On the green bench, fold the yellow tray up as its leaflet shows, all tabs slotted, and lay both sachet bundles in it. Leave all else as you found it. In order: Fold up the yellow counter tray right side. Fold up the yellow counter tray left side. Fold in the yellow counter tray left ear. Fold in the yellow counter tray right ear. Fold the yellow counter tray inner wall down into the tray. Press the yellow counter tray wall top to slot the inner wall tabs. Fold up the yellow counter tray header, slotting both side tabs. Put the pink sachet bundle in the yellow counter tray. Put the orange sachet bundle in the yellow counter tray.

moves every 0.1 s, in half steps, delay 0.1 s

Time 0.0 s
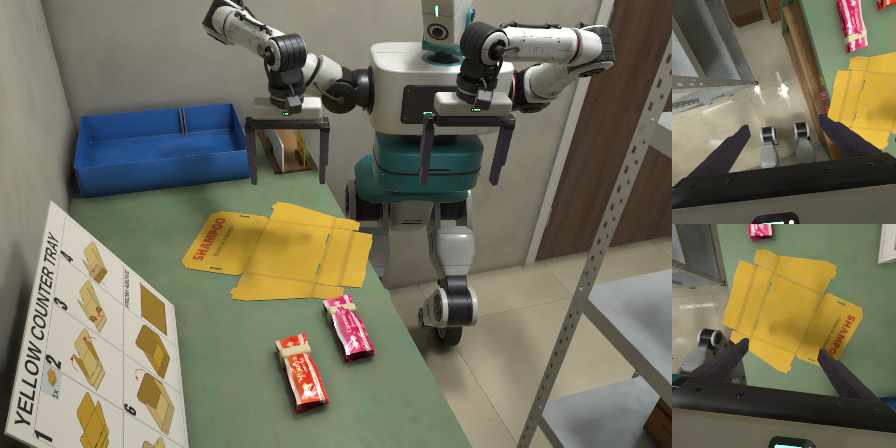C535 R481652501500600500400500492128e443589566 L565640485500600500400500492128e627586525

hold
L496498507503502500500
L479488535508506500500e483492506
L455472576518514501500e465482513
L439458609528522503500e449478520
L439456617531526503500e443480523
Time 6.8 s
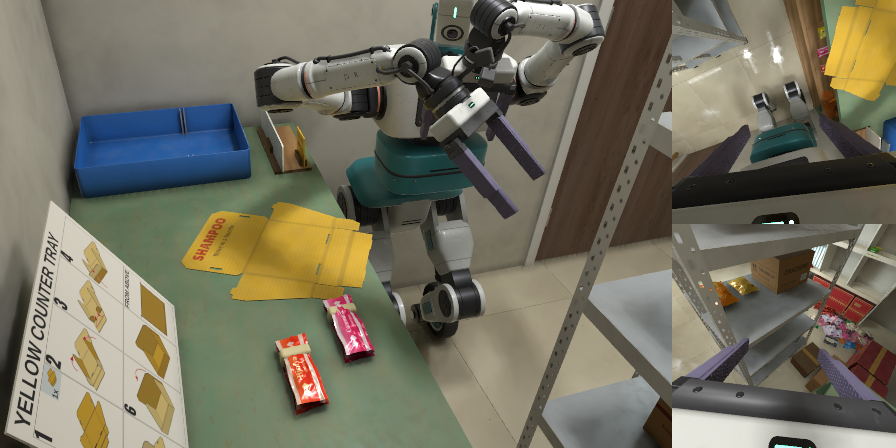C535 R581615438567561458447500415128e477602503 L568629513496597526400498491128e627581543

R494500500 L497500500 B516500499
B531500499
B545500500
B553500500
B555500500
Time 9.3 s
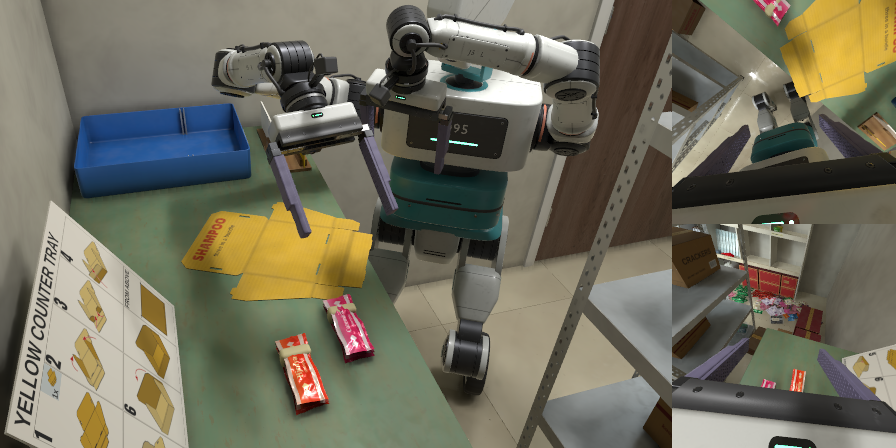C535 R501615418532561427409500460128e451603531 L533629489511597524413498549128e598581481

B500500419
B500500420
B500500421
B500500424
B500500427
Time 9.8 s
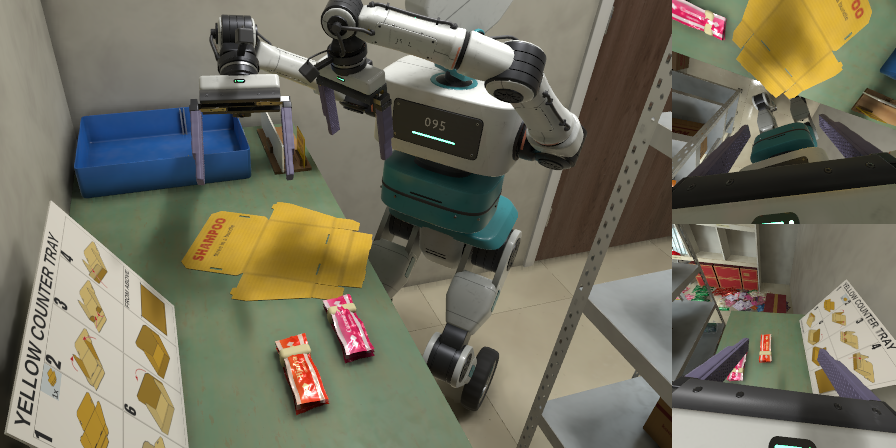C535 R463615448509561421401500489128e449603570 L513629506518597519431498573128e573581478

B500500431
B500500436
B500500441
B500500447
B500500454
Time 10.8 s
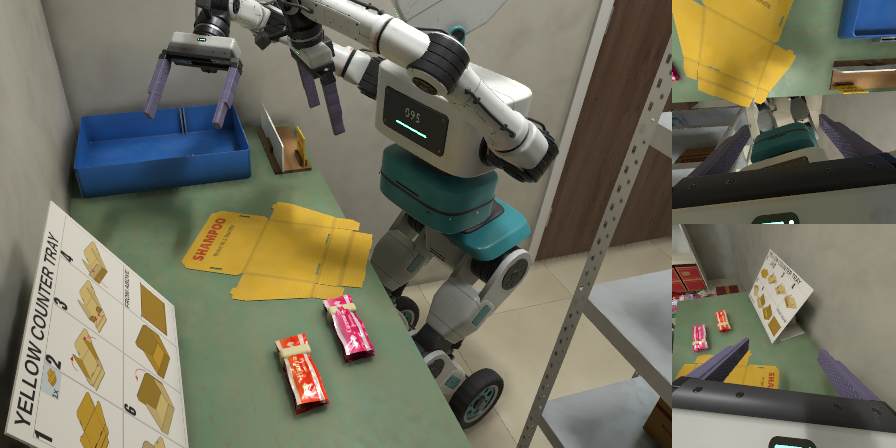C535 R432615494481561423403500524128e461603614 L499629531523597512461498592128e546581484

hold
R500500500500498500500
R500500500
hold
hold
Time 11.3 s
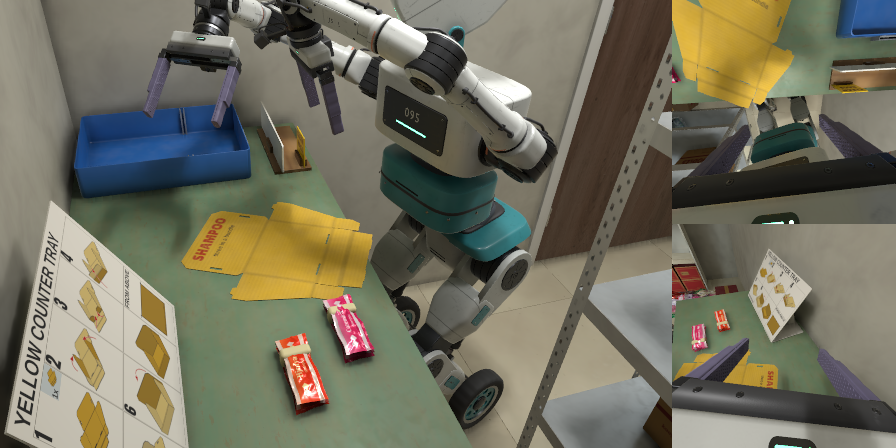C535 R431615494481561423403500524128e461603614 L499629531523597512461498592128e545581484

R506516514501514496500 L492514483503514508500
R511534528504530493500 L483526466503526517500
R516540533506536492500 L482530462504530521500
R517538534507534490500 L482530462504530521500
R516540535506534489500 L480530460504530521500
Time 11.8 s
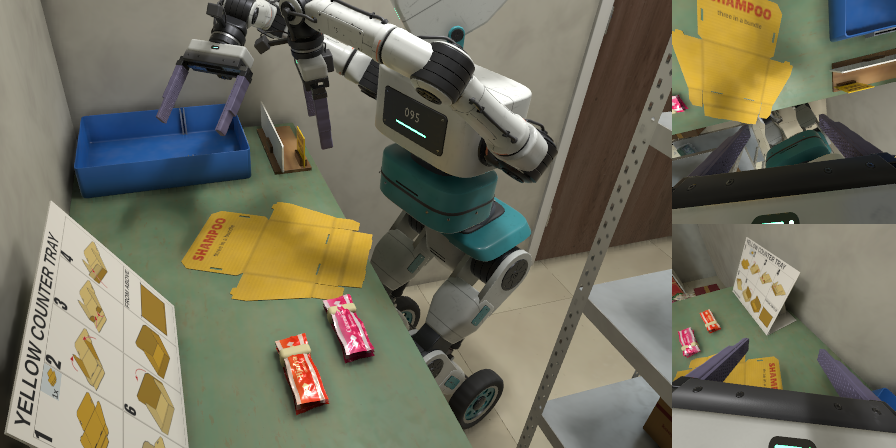C535 R435623501467565431412505547128e463601619 L495635523511599511483491598128e548583473

R517540534506534489500 L480530463503530520500
R517540534507534490500e510480501 L480530463503530520500e520514455
R517540534507534490500e510478496 L482530462504530518500e521516453
R517540534507534490500e506484492 L482528462506530520500
R517542534506534489500e504486490 L480528463504530521500
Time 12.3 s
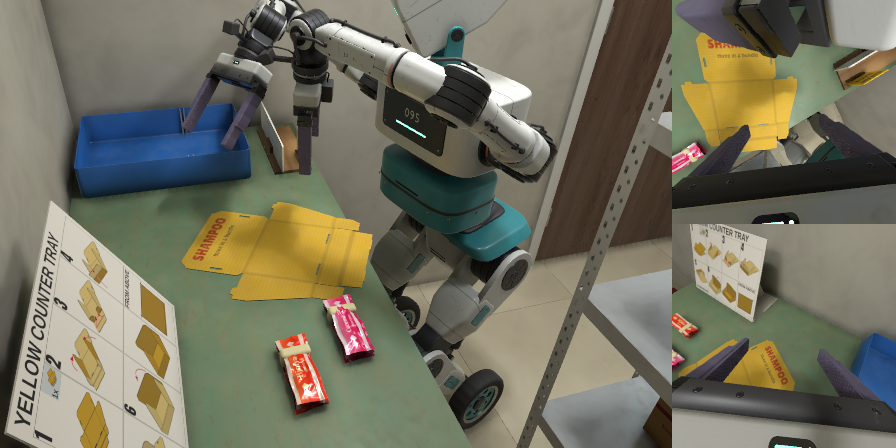C535 R439634510453572448432509573128e465596620 L490643512496599514514486598128e553588460

R518540535506534489500 L480530463503530520500
R520538537507534490500 L482530465503530520500
R518540535507534490500 L482528465504530521500
R520540534507534490500 L482528465504530521500
R524540533507534490500 L482528465504530518500
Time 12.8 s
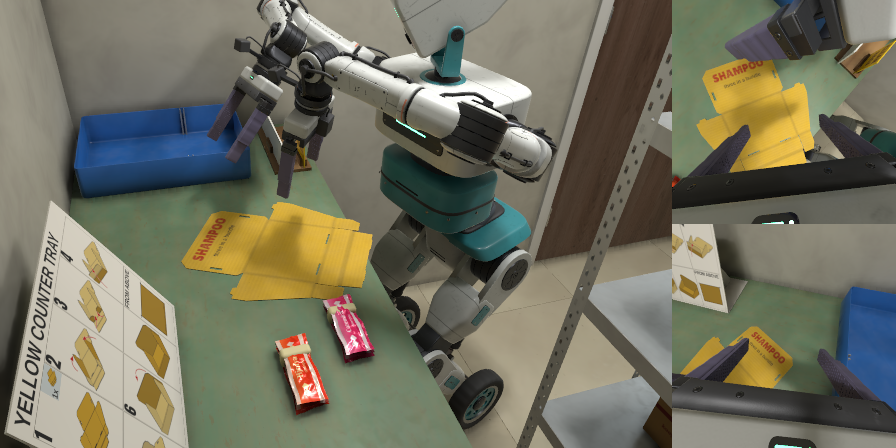C535 R444645520447579469461510591128e466593615 L485651502482596521545489589128e559597447

R527540530507534490500 L482528465504530518500
R530540524506534489500e506482460 L482528465504528521500
R534540517506534489500 L484528465504528521500
R537538511506534492500 L484528465504530521500e524540470
R540536506506534492500 L482528465504528518500
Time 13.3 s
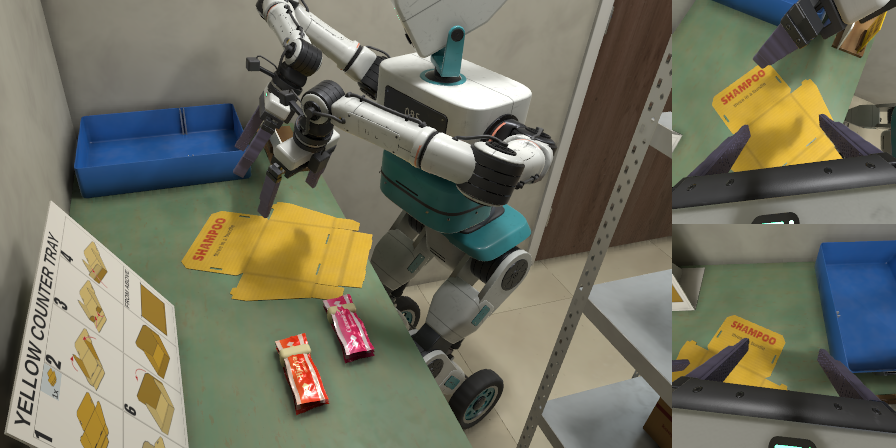C535 R453656526447585491494507600128e467589604 L480659493472590532570496572128e565609437

R542532497506534489500 L483528463501520513500
R545530491506532489500 L486528463501510507500
R544528487503520494500 L486530463
R542526483501508499500 L487528465
R541526482 L493516479
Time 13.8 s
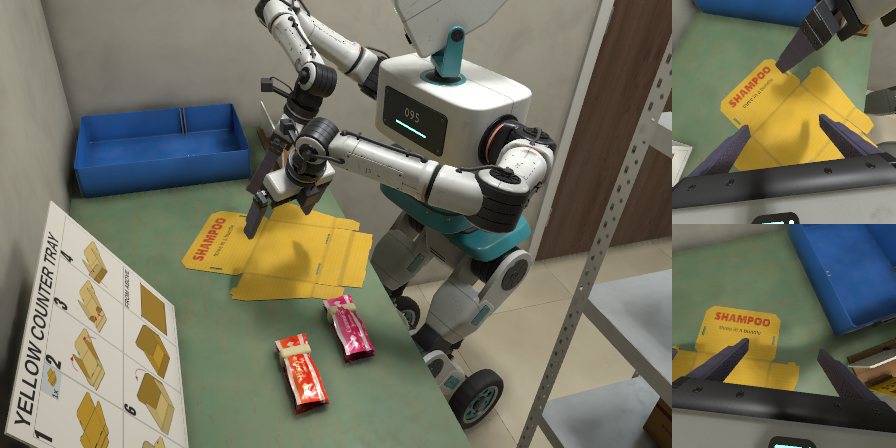C535 R465664524452588506517503598128e469588587 L475667483469588537576500565128e567617434

R538524482 L497506492
R524514490
hold
hold
hold
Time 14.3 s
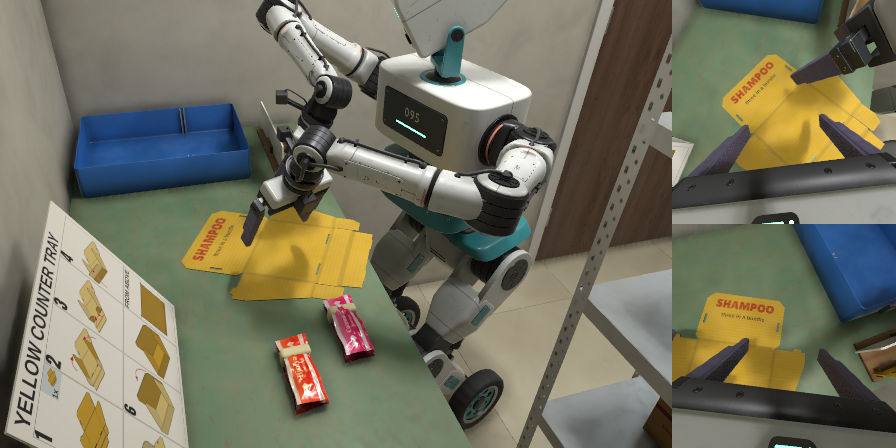C535 R470668521453588506517502599128e470589582 L475668482469588536576500565128e567618434

hold
R490502501 L501518501500500500460
R483506503500502500500 L500538503500500500460
R479508504e496500510 L500546500500500500460e501516496
R482506504500502500500 L500544500e504514496
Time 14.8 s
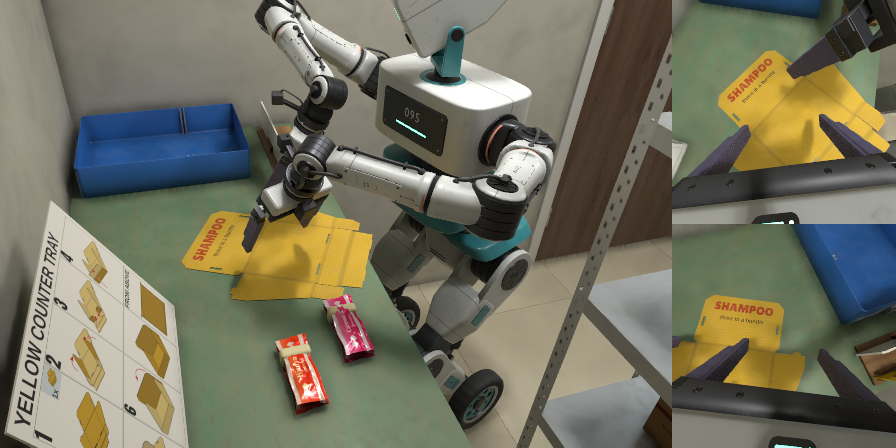C535 R467669522453588506518502598128e469589584 L475675482469588536576500565114e567620433

R482504504 L501544501499500501460e504516496
R479506504500502500500 L501544501500500500460e499516499
R479506504 L500536500500500500467e499516499
R482506504500502500500 L500530500
R482506504500504500500 L500522500
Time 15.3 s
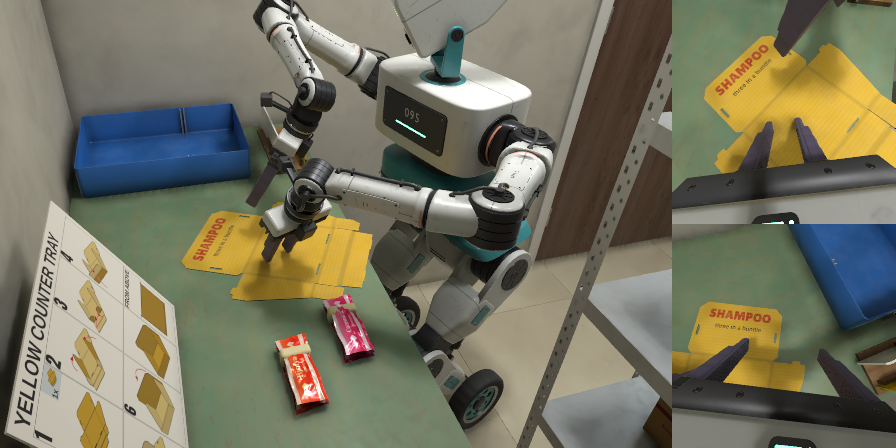C535 R462670523453588507519502598128e468591586 L475685482469588536576500565040e567625432

R480506506 L497518500
R479506504500502500500 L480520503500502500500
R477508503 L459520507499504499500
R477508503499502499500 L448520510499506499500
R479508504 L448520513
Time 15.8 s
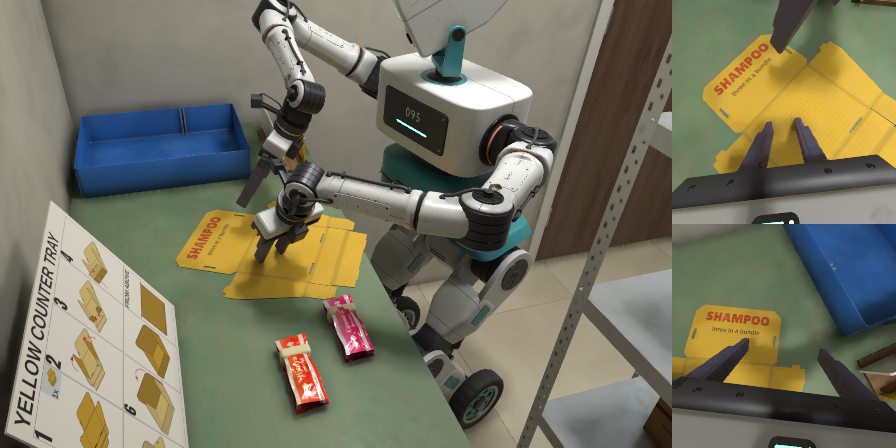C535 R457672524453588508522503598128e466593588 L469685483470588537578500563040e560626436

R480508503500502500500 L449520511500504500500
R480510503 L446520511500506500500
R487522501500502500500 L448520510
R494534500 L453520510497504500500
R499540499 L470520507
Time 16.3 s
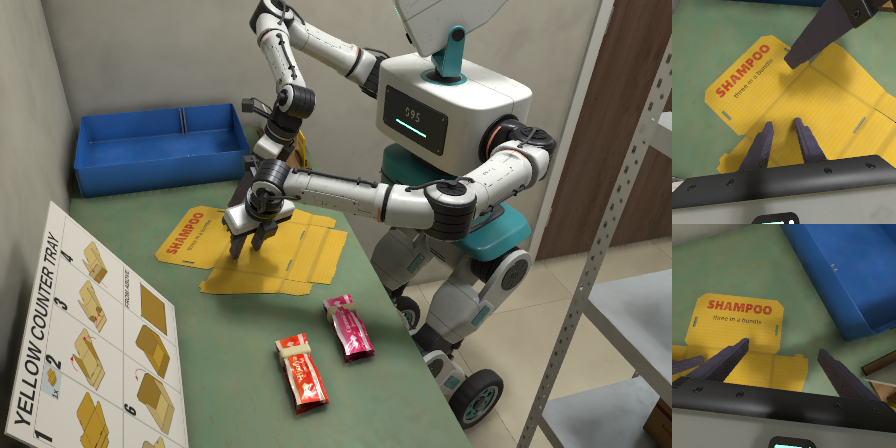C535 R453676525454588509524503597128e464595589 L456685486472588538581500559040e548628445

R499540499 L492520503
R499526499 L501520501500500500500
hold
hold
hold
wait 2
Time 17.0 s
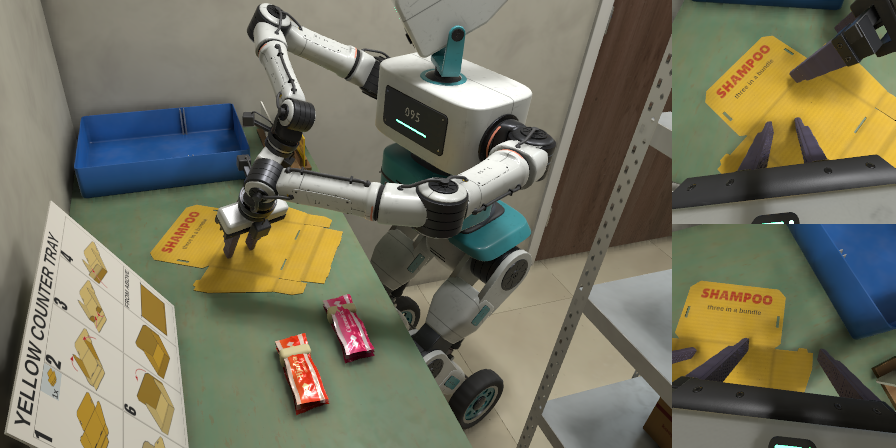C535 R453682525454588508523503597128e463598587 L455685486471588539581501559040e548628445

hold
R496500499
hold
R499502499
hold
R500504500
R504516501501496499500e501500496
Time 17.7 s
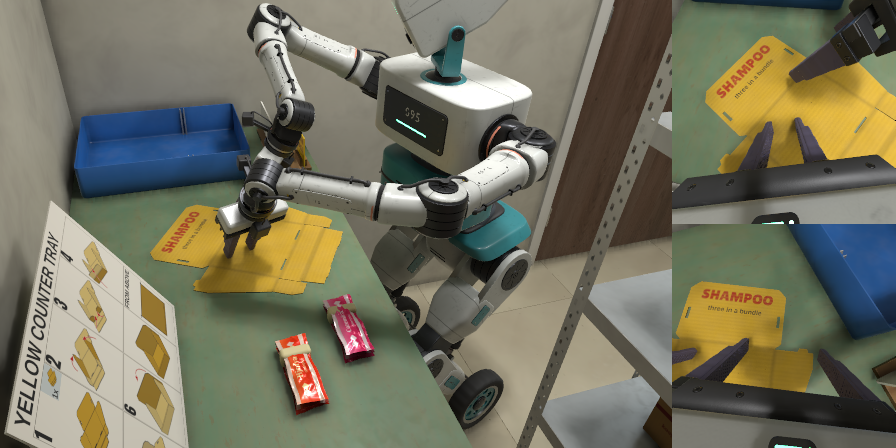C535 R453682525453588508523503597128e463598587 L455685486471588539581501559040e548628445

R507528501503494500500e500504492
R503522494e500506489 Le500498500
R497510489
R497504486
R497504486
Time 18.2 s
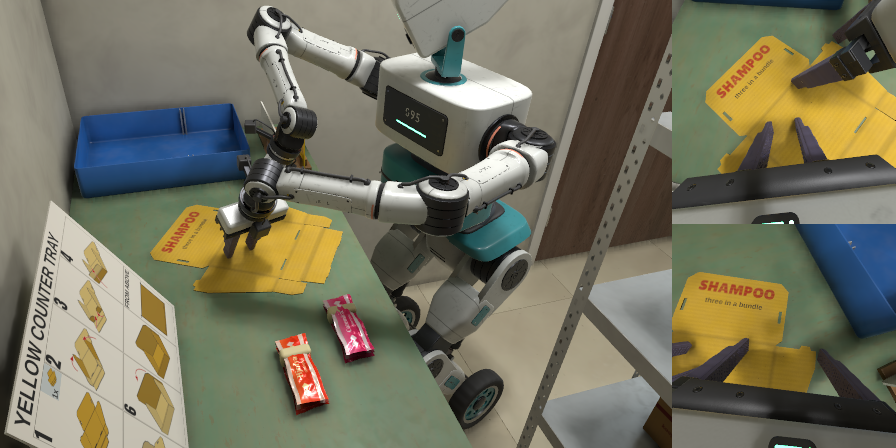C535 R454686524453588509521501598128e464599584 L455685486471588539581501559040e548627445

R496504490
hold
hold
R496500490
R497494489
R497486489
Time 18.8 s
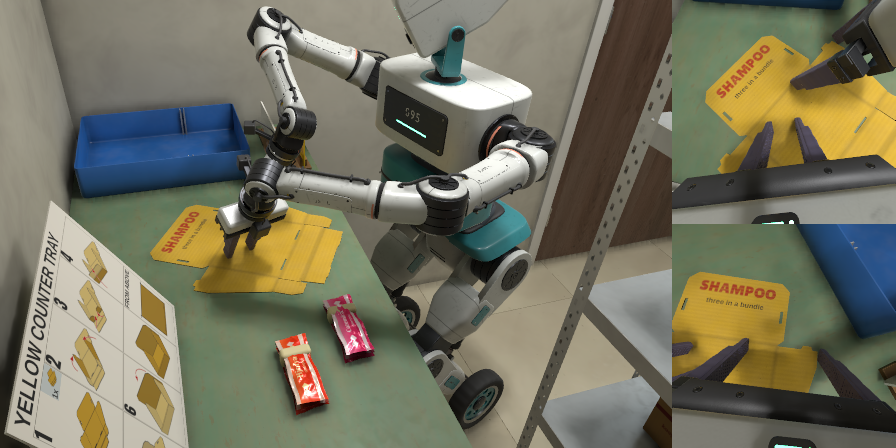C535 R454685524453588510521501598128e464599584 L455685486471588539581501559040e548627445

R497478489
R496472484
R496466479
R494460472
R494460466
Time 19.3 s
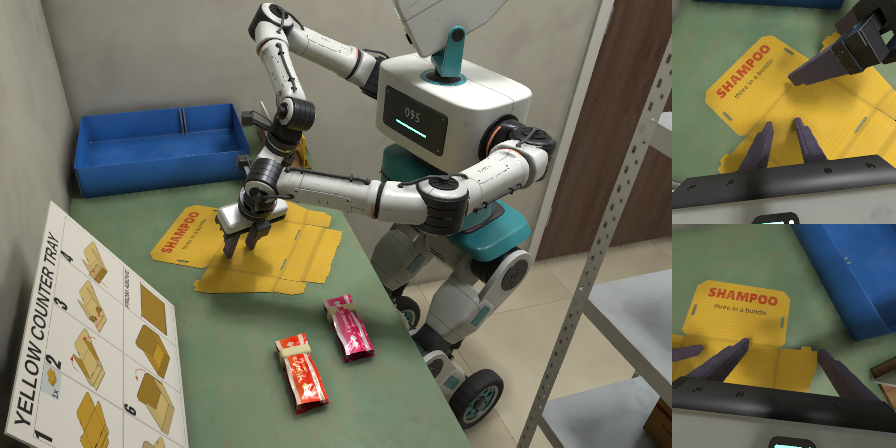C535 R453677521453588510521500598128e465596584 L455685486471588538581501559040e548627445

R493464459490498501500
R491470455484498501488e508486497
R489478458483500503500
R489484463482500504466
R491492469480500503500
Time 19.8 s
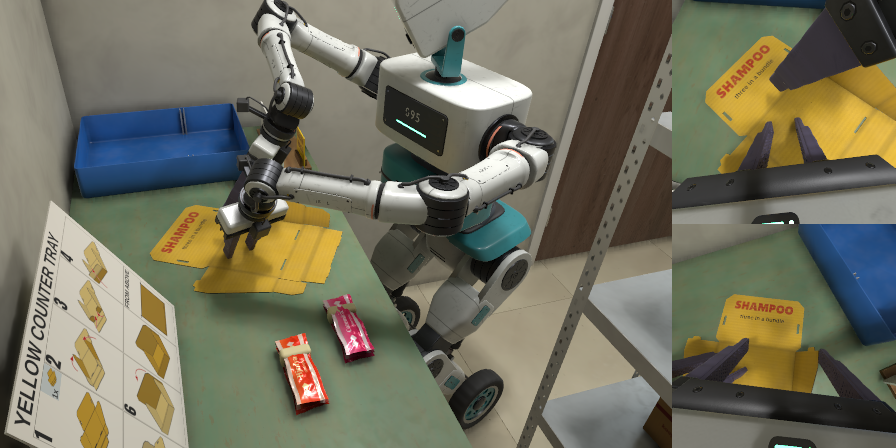C535 R451669511452588501521510597128e467594582 L455685486471588539581501559040e548627445

R494500477480500503460
R494510480482500504460
R493520479483500503461
R494526480486500503500
R496532482489500503500
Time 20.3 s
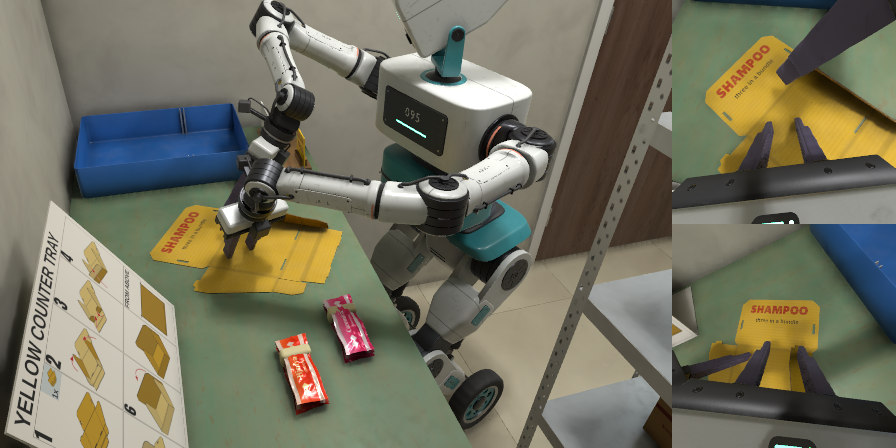C535 R450672506449585487520526594050e465596584 L455685486471588539581501559040e548627445

R496536482
R496538482
R494534486
R496530490
R497526494
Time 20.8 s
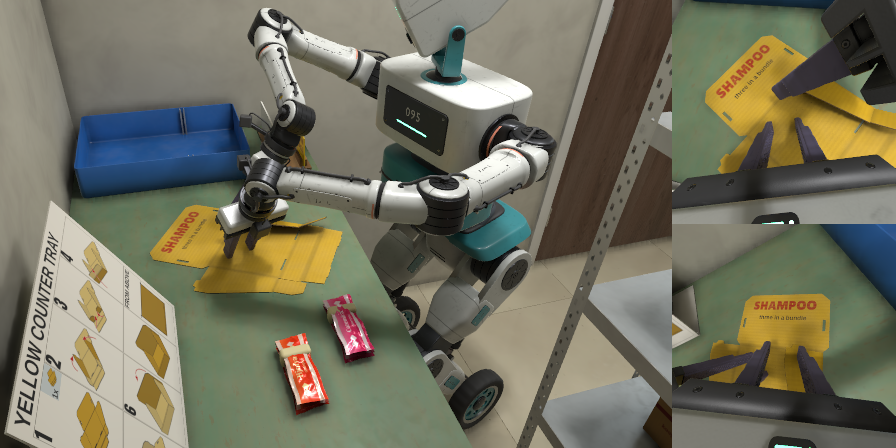C535 R449678502448584486520529594050e464599581 L455685486471588538581501559040e548627445

hold
hold
R499510499
hold
hold
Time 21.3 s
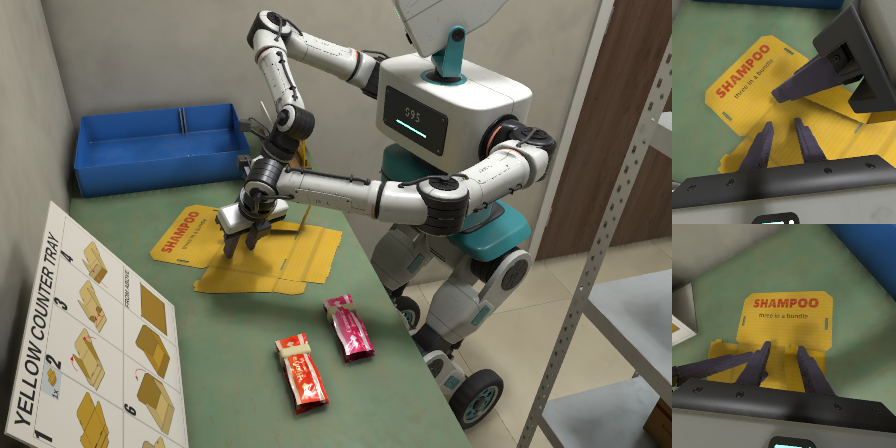C535 R449680502448584485520529594049e464600580 L455685486471588539581501559040e548627445

R503474523504500499500e506476520
R507438544508500497500e510460538
R509422554e510460552
R511430548504496499490e509466554 L503516503499500499500
R520460520508484500500 L508504503499498499500
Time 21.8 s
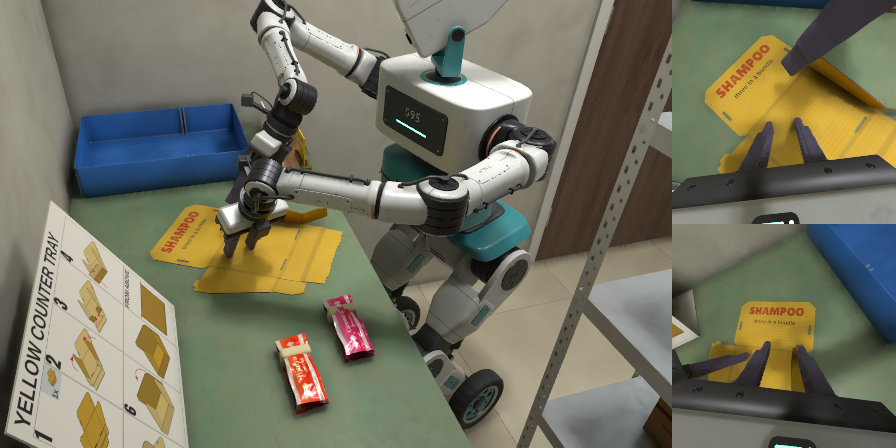C535 R451665512449585488519525595050e466592591 L455685486471588538581501559040e548627445

R528488489513472501500 L514490500499494499500
R533504473513466501500 L507472479
R531510472513466501500 L494458458501496501540
R524522476513464501500 L483470460503488500540
R517532480513464501500 L476488473503476500540
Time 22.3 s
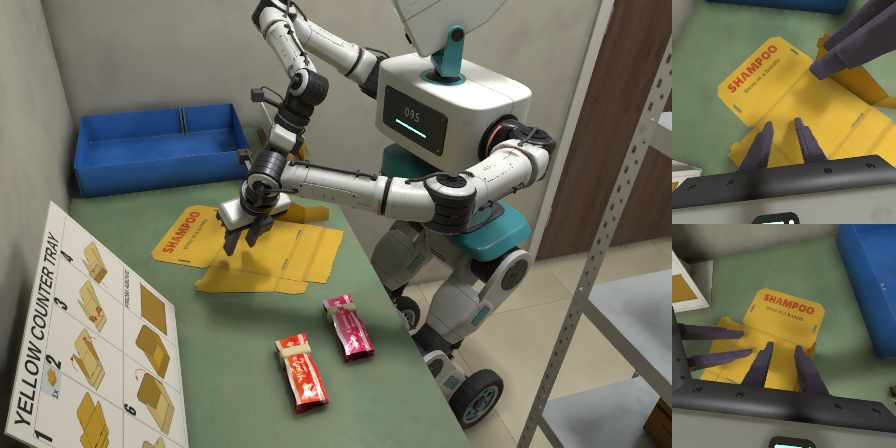C535 R459666506452586483488513598040e466592587 L455679479469588537576500564040e550624444

R511538486513464501500e496512490 L472494480501470501540
R507540490513466501500 L473492479501470501540
R504542493513466501500 L473492479501470501540
R500544494511466503500 L473494479500470500540
R499542496507478501500 L475496480501470501500e494486506
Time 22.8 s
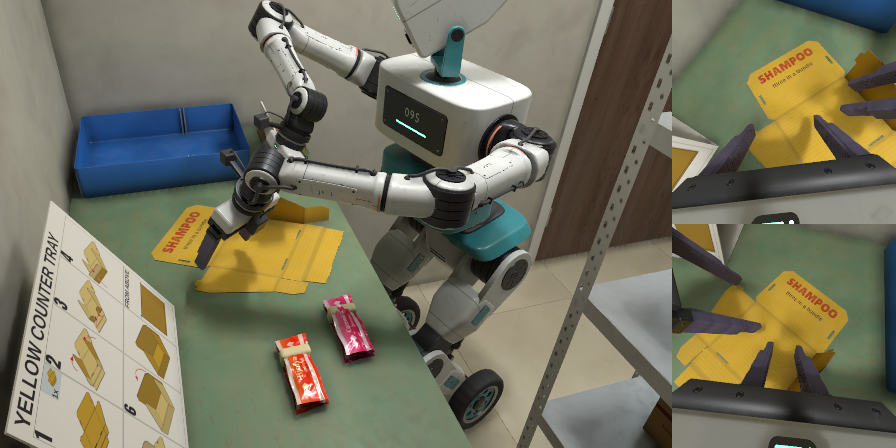C535 R461677504457588479456501590040e464597586 L447677474459587528555499583128e549622445

R500542497503492500500 L475500480501470501500e496484507
R500538497 L477506480501470501500
R501532499 L480512483501470501500
R500526500 L489522489501470501500
R500520500 L496526496501472501500
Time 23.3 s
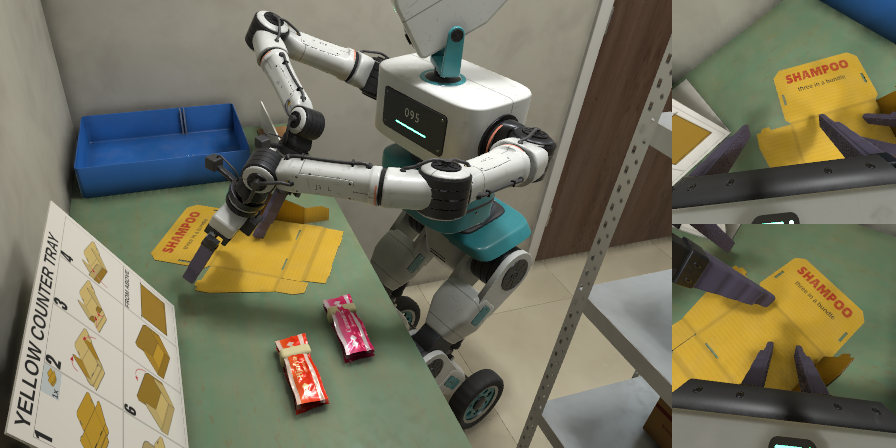C535 R461685503457588478453500588040e463601583 L442679469452586516529498596128e549620446

R500522500 L499518499501482501500
L499508499
L499504496
hold
hold
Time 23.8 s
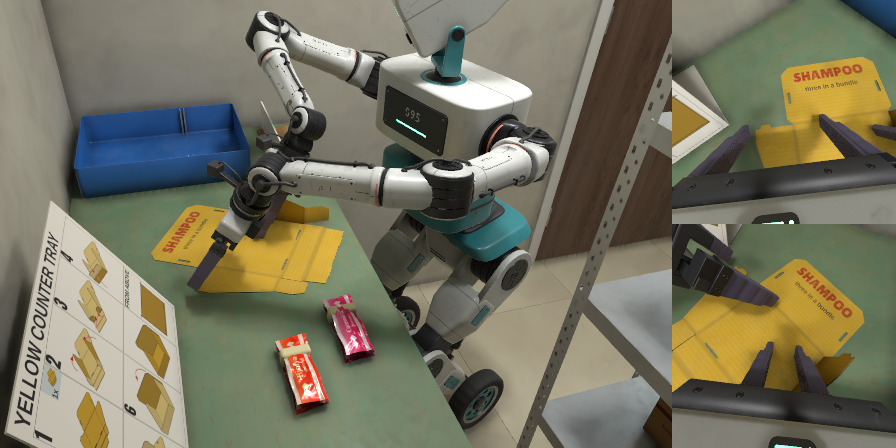C535 R461685503457587477453500588040e463601583 L442681469450586513521498598128e549620445

hold
hold
hold
L497504497
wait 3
L500518497500500497500
L504530496
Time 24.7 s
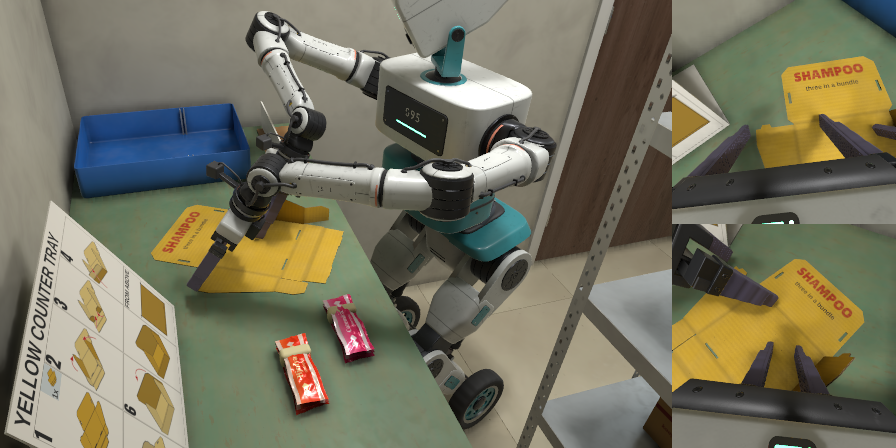C535 R461685503457587477453500588040e463601583 L442682469450586513521498598128e549621446

L504524501
L503510508
L501506513
L501506513501500499500
hold
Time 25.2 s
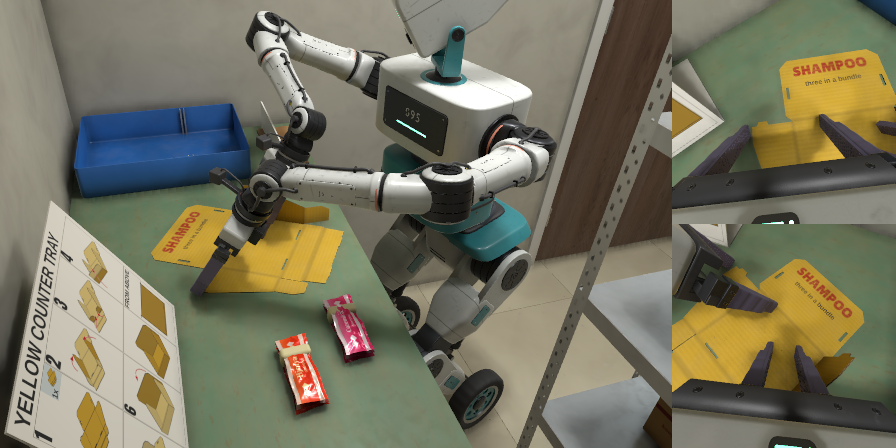C535 R461685503457587477453500588040e463601583 L443685470451586512521498598128e549621445

L499504507
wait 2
L500500508
L500496508
L500488511
L500480511
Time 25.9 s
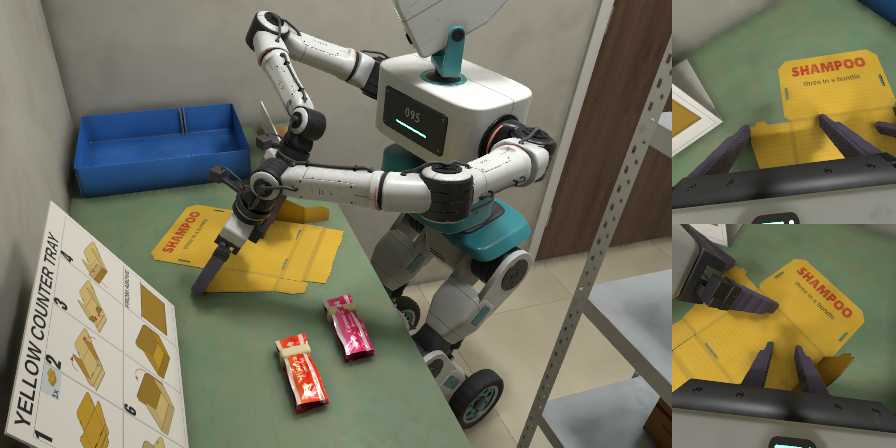C535 R461685503457587477453500588040e463601583 L443685470451586511520499598128e549621445

L501474516
L501468518e500476506
L503464525
L504464533
L506468540507500499500
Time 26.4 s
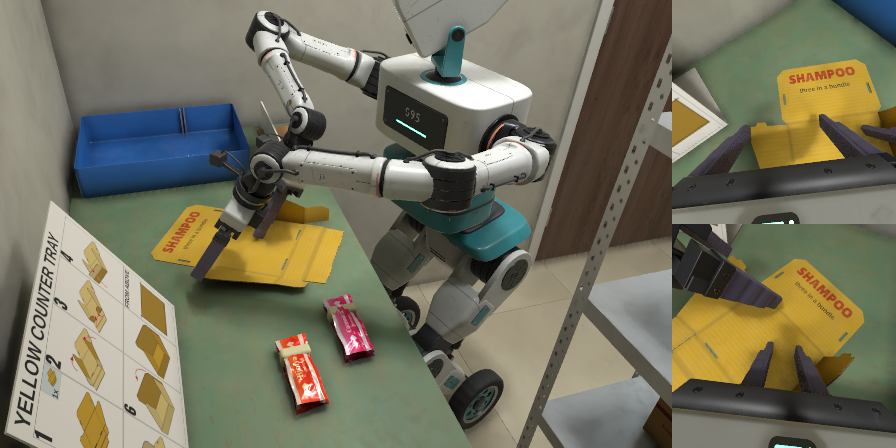C535 R461685503457587477453500588040e463601583 L444675473451586511520499598128e549615446

L509472545511500497488
L507478544516502496500
L506486537520502494466
L503496528521500496500
L501502521520500497460
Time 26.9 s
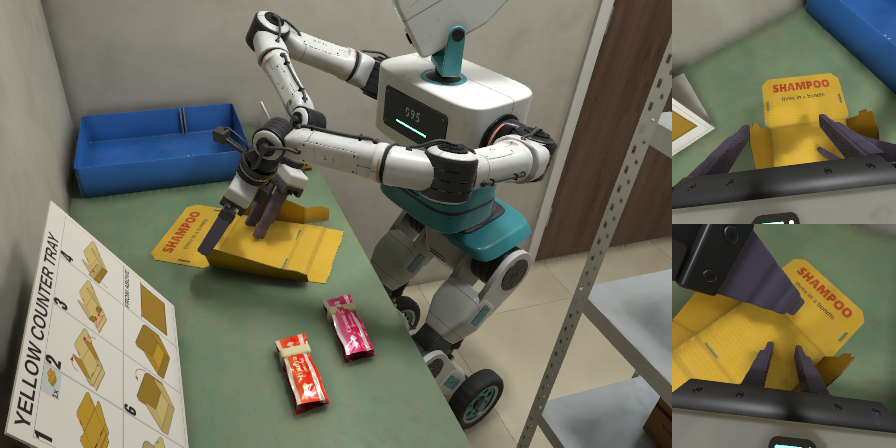C535 R461685503457587477453500588040e463601583 L446669483453586521520487597123e549615447

L501510518518500496460
L501520518516500496460
L503528517514502497500
L501532516511502497500
L501536516507500499500
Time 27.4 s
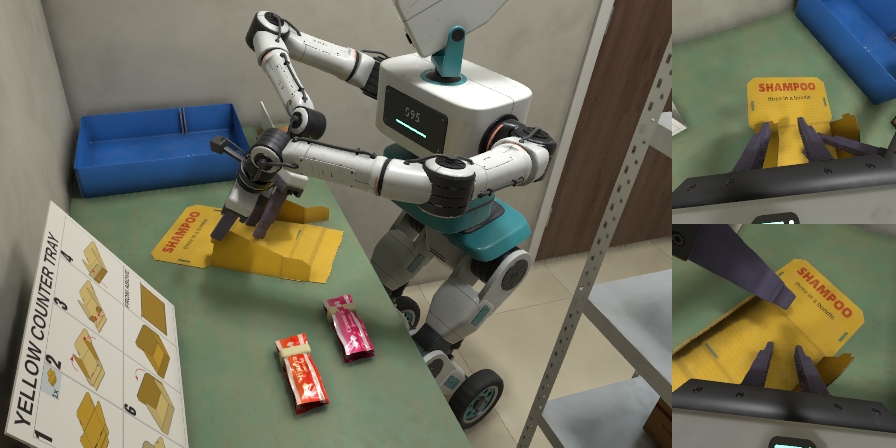C535 R461685503457587477453500588040e463601583 L447673488456583534520472594050e549621445

L503538517e500510497
L503536514
L503534511
L501530507
hold
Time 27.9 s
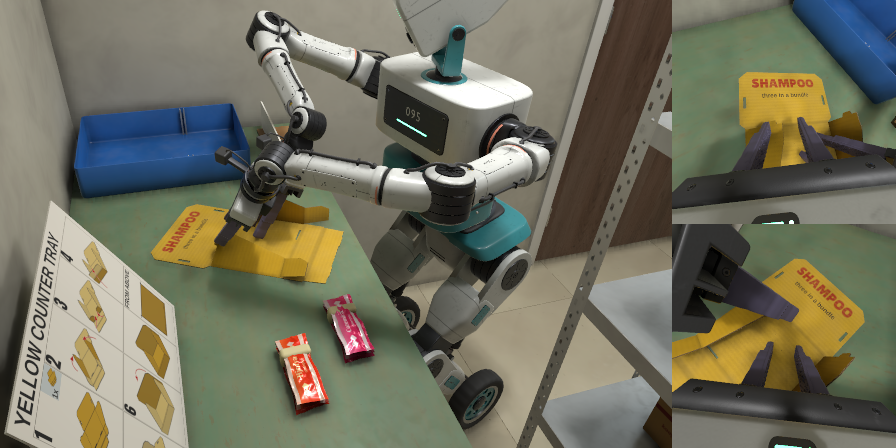C535 R461685503457587477453500588040e463601583 L447678491454582535520472594050e549622445

L501524504
hold
hold
hold
L494476475496500499500
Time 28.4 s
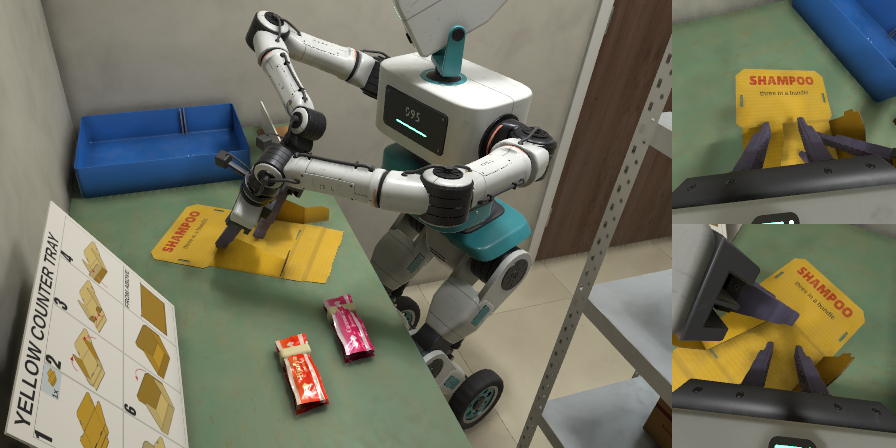C535 R461685503457587477453500588040e463601583 L447679492455582535520471594050e549623445

L491448449490500499500
L490458425487500501500
L500488415489500503500e518488487
L527510425493500501500
L554518443
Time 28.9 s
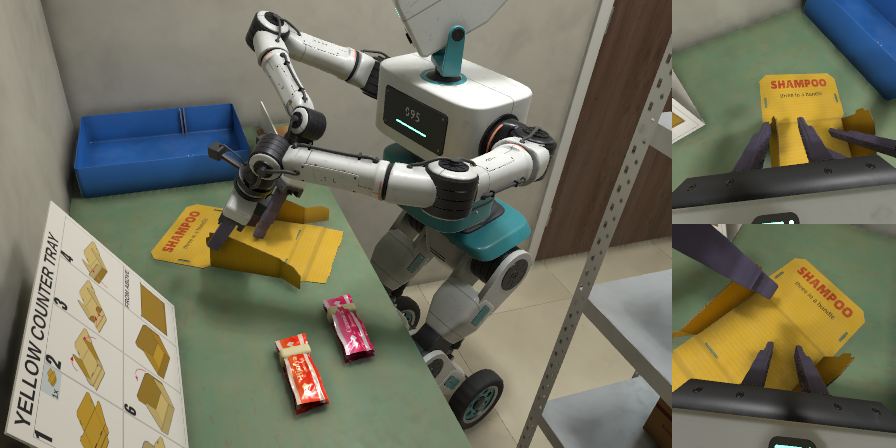C535 R461685503457587477453500588040e463601583 L448672475454584528520480596050e554619442

L571524458
L576524466
L578522470e575500462
L578522473
L579520474
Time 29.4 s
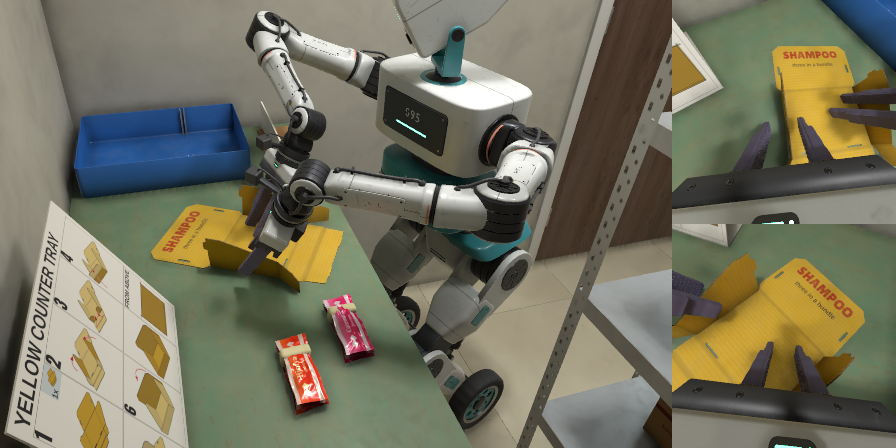C535 R461685503457587477453500588040e463601583 L468677465454584527520481596050e574620430

L579522480
L574514508
L565506537
L542502551
L518502555e497484503
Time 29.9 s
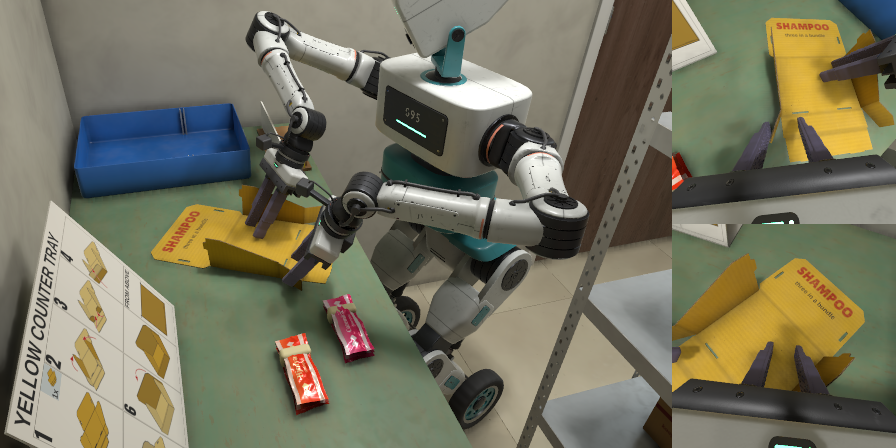C535 R461685503457587477453500588040e463601583 L488680467454584527520481596050e590622426

L494502557
L477502551
L463502540
L456502527
L456502513
